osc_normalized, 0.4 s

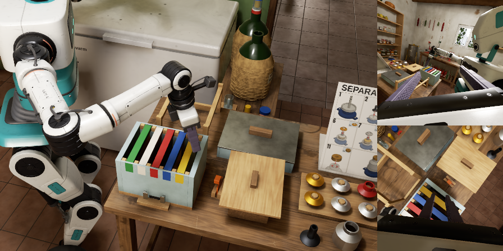R 479 -403 968, 23 5 -97, 9 -100 -4, 33. L 360 233 1214, -4 -100 -7, -92 1 40, 128. Base. Camera 278 -1282 1822, 15 74 -66, 98 -17 3

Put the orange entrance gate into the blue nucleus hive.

[0.167, -0.072, -0.028, -0.013, 0.053, -0.455, 0.44, 0.000, 0.000, 0.000, 0.000, 0.000, 0.000, -1.00, 0.000, 0.000, 0.000]
